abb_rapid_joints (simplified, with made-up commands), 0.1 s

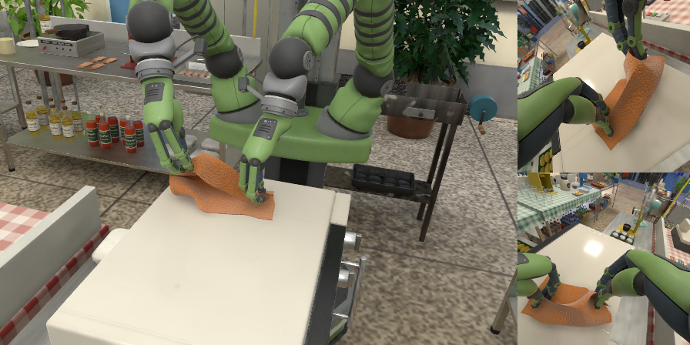R joints -8 38 9 74 -19 40 19, 756 -72 351, -13 28 -95, 99 12 -10, 1, tips 15 30 146, 24 45 145, 6 46 144. L joints -36 41 -24 86 -13 33 15, 708 56 288, -13 2 -99, -98 15 13, 5, tips 15 -29 146, 24 -48 144, 6 -49 144. Torso joints 501. Camera 1397 217 722, -85 -20 -48, -26 97 5
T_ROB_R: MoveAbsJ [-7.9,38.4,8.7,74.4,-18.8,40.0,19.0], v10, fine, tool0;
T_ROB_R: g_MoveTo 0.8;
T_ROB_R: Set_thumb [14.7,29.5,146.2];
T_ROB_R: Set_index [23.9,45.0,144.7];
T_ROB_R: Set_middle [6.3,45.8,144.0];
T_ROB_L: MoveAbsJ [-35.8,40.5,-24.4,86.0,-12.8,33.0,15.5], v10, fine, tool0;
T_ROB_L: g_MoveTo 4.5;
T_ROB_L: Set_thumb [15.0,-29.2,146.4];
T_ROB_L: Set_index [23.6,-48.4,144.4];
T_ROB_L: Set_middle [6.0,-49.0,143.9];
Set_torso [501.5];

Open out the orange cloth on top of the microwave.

T_ROB_R: MoveAbsJ [-10.7,38.1,6.3,74.2,-21.4,41.2,21.2], v150, fine, tool0;
T_ROB_R: g_MoveTo 0.0;
T_ROB_R: Set_thumb [15.7,42.9,145.3];
T_ROB_R: Set_index [20.8,35.7,139.7];
T_ROB_R: Set_middle [5.9,41.0,141.5];
T_ROB_L: MoveAbsJ [-35.6,39.5,-24.1,84.6,-12.7,35.2,14.7], v60, fine, tool0;
T_ROB_L: g_MoveTo 0.0;
T_ROB_L: Set_thumb [15.0,-32.5,145.5];
T_ROB_L: Set_index [22.6,-41.4,144.4];
T_ROB_L: Set_middle [6.0,-44.0,143.9];
